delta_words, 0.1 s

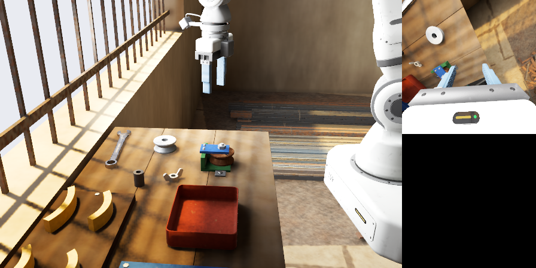R 31 304 991, -1 100 1, 49 -1 87, 64. Camera 456, 0 41 91, 100 1 0

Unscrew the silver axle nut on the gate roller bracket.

R right 3 down 7 near 36 cw 24 close 19
